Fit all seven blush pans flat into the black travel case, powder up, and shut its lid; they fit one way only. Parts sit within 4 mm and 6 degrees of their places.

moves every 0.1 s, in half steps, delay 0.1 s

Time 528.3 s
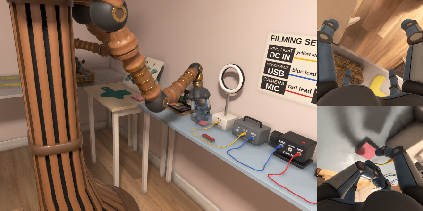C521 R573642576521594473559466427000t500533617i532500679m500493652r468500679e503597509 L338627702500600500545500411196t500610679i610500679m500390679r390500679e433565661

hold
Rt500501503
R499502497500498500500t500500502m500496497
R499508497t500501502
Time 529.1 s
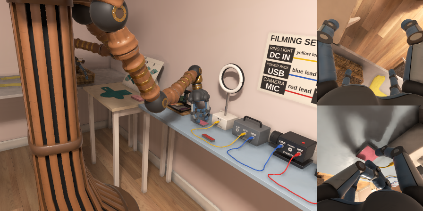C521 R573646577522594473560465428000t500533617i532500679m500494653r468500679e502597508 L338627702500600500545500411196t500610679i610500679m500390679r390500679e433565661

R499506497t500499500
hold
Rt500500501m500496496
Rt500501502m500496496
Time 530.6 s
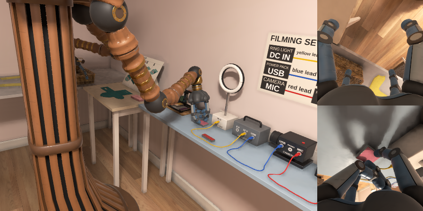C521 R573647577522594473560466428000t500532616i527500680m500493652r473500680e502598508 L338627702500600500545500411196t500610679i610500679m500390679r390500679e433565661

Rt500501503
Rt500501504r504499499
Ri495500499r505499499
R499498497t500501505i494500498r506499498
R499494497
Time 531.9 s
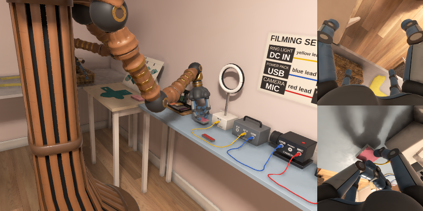C521 R573641577522594473560466428000t500534617i527500681m500495653r473499681e503597509 L338627702500600500545500411196t500610679i610500679m500390679r390500679e433565661

hold
R497480503
R493464508500498500500
R489462520500486500500
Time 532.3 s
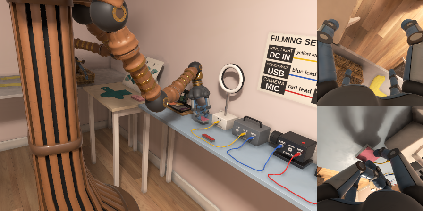C521 R573639577522594473560466428000t500534617i527500681m500495653r473499681e503597509 L338627702500600500545500411196t500610679i610500679m500390679r390500679e433565661

R484470528500474500500
R482478534500468500500
R480486535500466500500
R479492537500466500500
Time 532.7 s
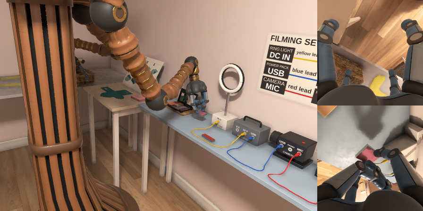C521 R570634583526594477571466439000t500534617i527500681m500495653r473499681e503596511 L338628702500600500545500411196t500610679i610500679m500390679r390500679e433565661

R479494537500464500500
R481494538500464500500
R479494537500464500500
R479496537500466500500
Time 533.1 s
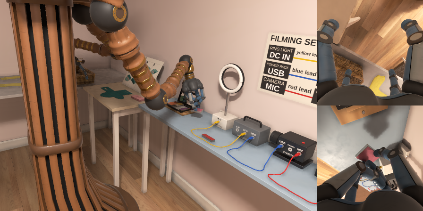C521 R566632594532594485586465463000t500534617i527500681m500495653r473499681e502595512 L338627702500600500545500411196t500610679i610500679m500390679r390500679e433565661

R479496537500464500500
R481498538502464501500
R479498537502466501500
R479498537502466501500
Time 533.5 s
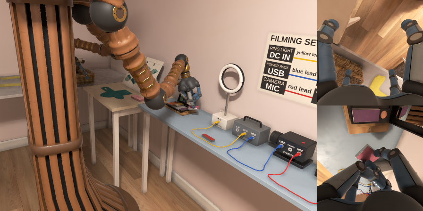C521 R561632603534594494593465488000t500534617i527500681m500495653r473499681e502595513 L338627702500600500545500411196t500610679i610500679m500390679r390500679e433565661

R481498538500464500500
R481498538500464500500
R481498538502464501500
R481498538502464501500
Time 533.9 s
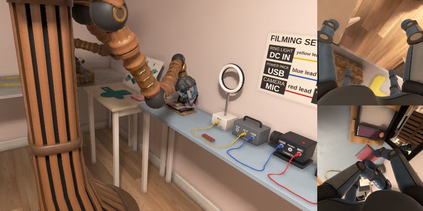C521 R557632612535594503593465513000t500534617i527500681m500495653r473499681e502594514 L338627702500600500545500411196t500610679i610500679m500390679r390500679e433565661

R481500538502464501500
R479502537502466501500e511490506
R480502535500466500500
R482504536500464500500
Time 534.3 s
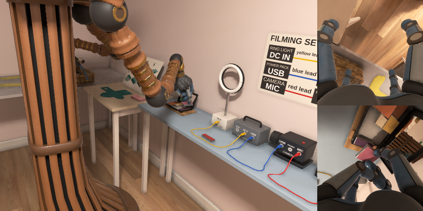C521 R553633622532594512586465538000t500534617i527500681m500495653r473499681e503593515 L338627702500600500545500411196t500610679i610500679m500390679r390500679e433565661

R483506537502466501500
R485512533502478501500
R484520528502488501500
R487522519
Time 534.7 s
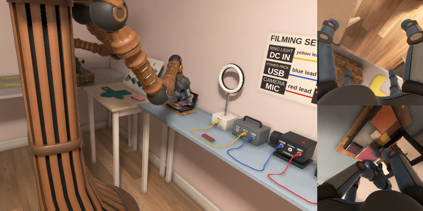C521 R550636630529594518576466555000t500534617i527500681m500495653r473499681e505591517 L338627702500600500545500411196t500610679i610500679m500390679r390500679e433565661

R494518506
R498510499
R499502497
hold
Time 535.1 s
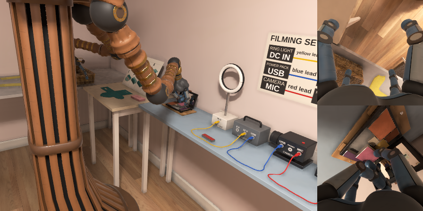C521 R548639632529594519576466555000t500534617i527500681m500495653r473499681e504591519 L338627702500600500545500411196t500610679i610500679m500390679r390500679e433565661

hold
R501500496502500501500
hold
R499502496
R499504497
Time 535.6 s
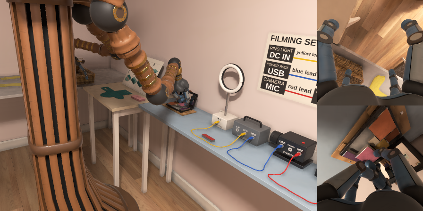C521 R549640632528594520576465555000t500534617i527500681m500495653r473499681e504591518 L338627702500600500545500411196t500610679i610500679m500390679r390500679e433565661

R499506497
R499504497
R499504497
hold
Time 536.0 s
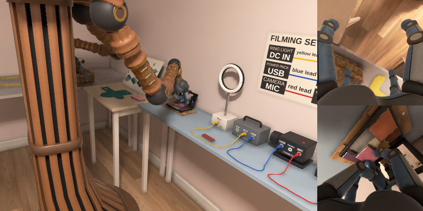C521 R549641632528594520576465555000t500534617i527500681m500495653r473499681e503591518 L338627702500600500545500411196t500610679i610500679m500390679r390500679e433565661

R499500497
R499500497
R499502497
R499504497
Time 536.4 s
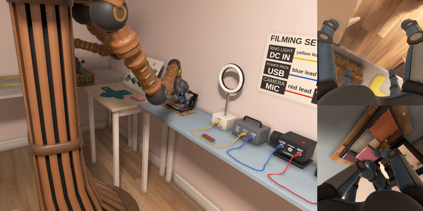C521 R549642632528594520576465555000t500534617i527500681m500495653r473499681e503591518 L338627702500600500545500411196t500610679i610500679m500390679r390500679e433565661

R501502498
R503500499
hold
hold
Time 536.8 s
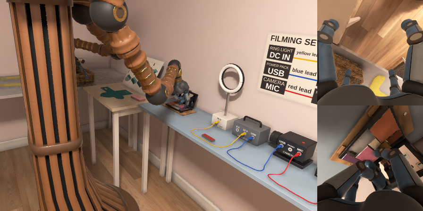C521 R549643632528594520576465555000t500534617i527499681m500495653r473499681e503591518 L338627702500600500545500411196t500610679i610500679m500390679r390500679e433565661

Rt500500501i503500500m500496496r497500500
Rt500500502
Rt500500503
Rt500500504i503500500r497500500
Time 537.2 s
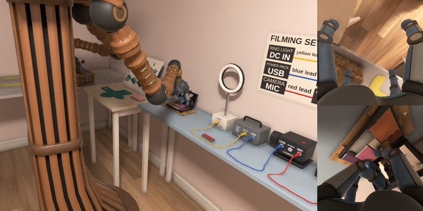C521 R549643633528594520576465555000t500534617i528499681m500495653r472499681e503591518 L338627702500600500545500411196t500610679i610500679m500390679r390500679e433565661

Ri503500500r497501500
Rt500500501
Rt500499500i503500500m500496497r497500500
Rr497500500
Rt500500501i503501500
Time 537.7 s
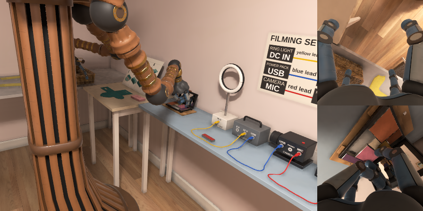C521 R549643633528594520576465555000t500533617i531499680m500494652r468499681e503591518 L338627702500600500545500411196t500610679i610500679m500390679r390500679e433565661

Ri503501500r497500500
Rt500501502m500496497
Rt500501503i503500499r497500499
R499496496t500501506i509499501m500492494r492500501
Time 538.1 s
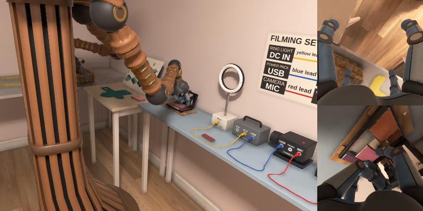C521 R549643633528594520576465555000t500533616i534500680m500494652r466499681e503591518 L338627702500600500545500411196t500610679i610500679m500390679r390500679e433565661

R502484488i509499500r492500500
R506472475t500501505i508500500m500492493r492500500
R512472451t500501503r495500499
R517476430t500500502i503500499r497500499
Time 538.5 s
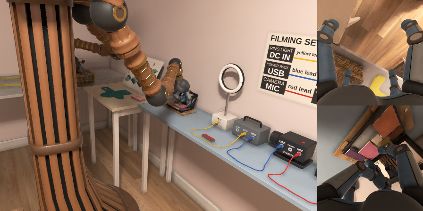C521 R550639629529594520576465555000t500533617i543500680m500494653r458499680e503592516 L338628702500600500545500411196t500610679i610500679m500390679r390500679e433565661

R521484412
R524490403500502500500t500501503i501500499
R525494399m500492493r500501499
R526496397t500501504
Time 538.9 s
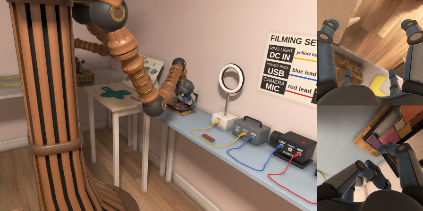C521 R554636612529594521576465555000t500533617i545500679m500493651r456499680e501600503 L338627702500600500545500411196t500610679i610500679m500390679r390500679e433565661

R526498397497504501500t500501505
R526498397
R526500397
R526500397498502499500t500501502
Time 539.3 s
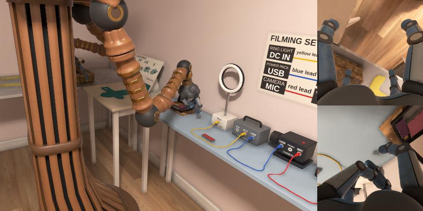C521 R559635590528594520577465554000t500533617i545500679m500493652r456500679e494607490 L338627702500600500545500411196t500610679i610500679m500390679r390500679e433565661

R527500399m500492493
R525502399
R526502397497504501500t500501503
R526504397
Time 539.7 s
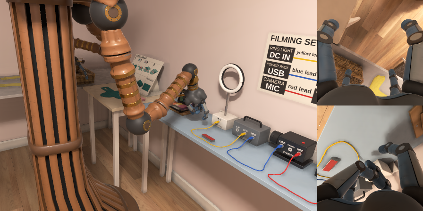C521 R565636568528594520577465553000t500533617i545500679m500493652r456500679e485612480 L338627702500600500545500411196t500610679i610500679m500390679r390500679e433565661

R525504399t500501504
R525506401500502500500t500501505
R523510406
R521512418498502499500
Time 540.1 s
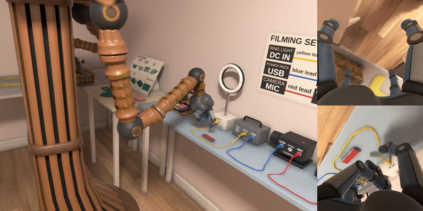C521 R571637544528594520578465552000t500533617i545500679m500494652r456500679e477614473 L338627702500600500545500411196t500610679i610500679m500390679r390500679e433565661

R515516437t500501502
R511518455
R508520471
R504520482t500501503
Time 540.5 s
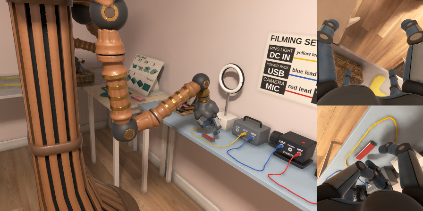C521 R574640532528594519578466552000t500533617i545500679m500494652r456500679e472615469 L338627702500600500545500411196t500610679i610500679m500390679r390500679e433565661

R499512491t500501504
hold
Rt500501505
hold
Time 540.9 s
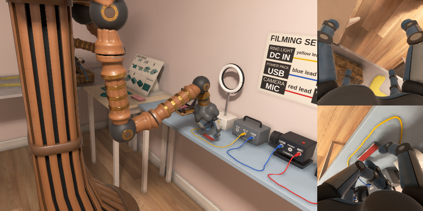C521 R574643530528594519579466552000t500534617i545500679m500494652r456500679e470616469 L338627702500600500545500411196t500610679i610500679m500390679r390500679e433565661

hold
R501500498t500500502
R501504498t500499500m500496497
R499510497
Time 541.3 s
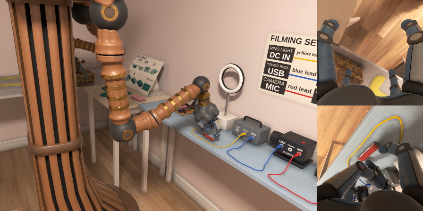C521 R574643530529594519579466552000t500533617i545500679m500494652r456500679e470616469 L338627702500600500545500411196t500610679i610500679m500390679r390500679e433565661

R499514497t500500501
R499514497t500501502
R499510497m500496497
R499508497t500501503
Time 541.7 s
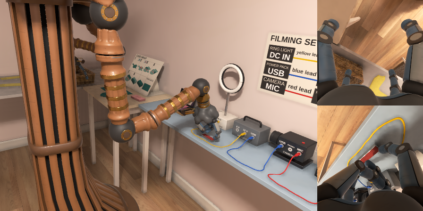C521 R574646530528594519579466552000t500532616i545500679m500493651r456500679e469616468 L338627702500600500545500411196t500610679i610500679m500390679r390500679e433565661

Rt500501504
R499502497m500496497
Rt500501505m500496497
Rt500500501m500496497
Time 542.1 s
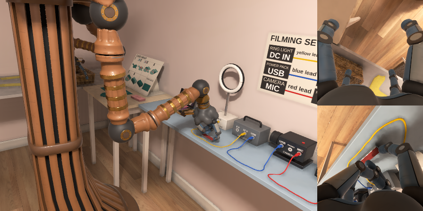C521 R574647530528594519579466552000t500533617i545500679m500494652r456500679e469616468 L338627702500600500545500411196t500610679i610500679m500390679r390500679e433565661

Rt500499500
Rt500499500i497500501r503500501
Rt500500501
Rt500501502m500496497
Ri496500500m500496496r504500500
Rt500501503i495500499r504500499
Rt500501504
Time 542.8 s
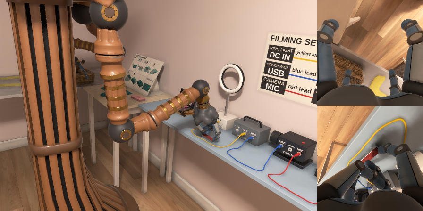C521 R574647530529594519579466552000t500532616i542500680m500493652r458500680e469616468 L338627702500600500545500411196t500610679i610500679m500390679r390500679e433565661

Rt500502504i495500499m500496497r504499500
Rt500501505m500496497
Rt500500501m500496497r504498500
R501500498t500499500i495500499m500496497r505498499
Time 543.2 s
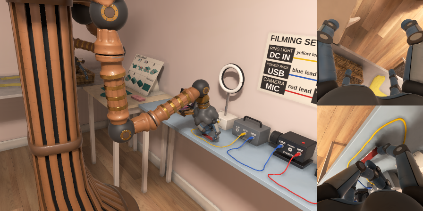C521 R574647530529594519579466552000t500533617i540500680m500495653r460500680e469616468 L338627702500600500545500411196t500610679i610500679m500390679r390500679e433565661

Ri494500498r506498498
Rt500500501m500496497r507498498
hold
R499498497
R499494497
R499490497
R501484498
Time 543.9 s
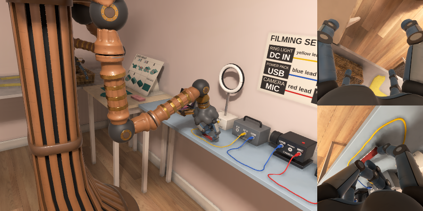C521 R574647530529594519579466552000t500533616i540500680m500494652r460499680e469616468 L338627702500600500545500411196t500610679i610500679m500390679r390500679e433565661

R501480498
R499478497
R499482497
hold
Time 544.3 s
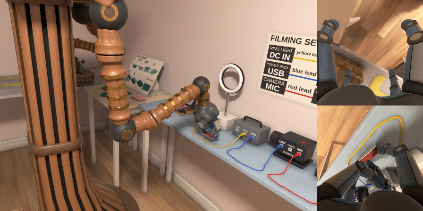C521 R574643530529594519579466552000t500532617i540500680m500494652r460498681e470616469 L338627702500600500545500411196t500610679i610500679m500390679r390500679e433565661

hold
R499498497
hold
R497490501
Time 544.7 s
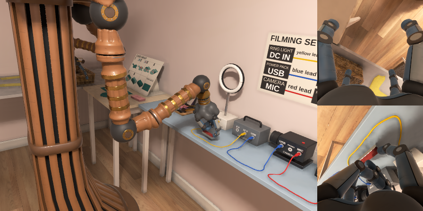C521 R574642530529594519579466552000t500533616i540500680m500494652r460498681e471616469 L338627702500600500545500411196t500610679i610500679m500390679r390500679e433565661

R495474509
R489466526
R481466551
R472472571
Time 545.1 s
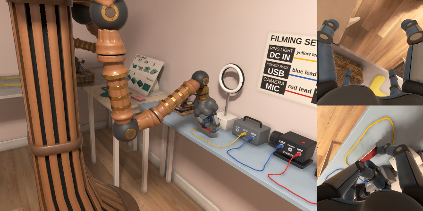C521 R572637535529594519579466552000t500532617i540500680m500494652r460498681e473615470 L338627702500600500545500411196t500610679i610500679m500390679r390500679e433565661

R467480586
R465486592500498500500
R463490593
R463494593e539490528
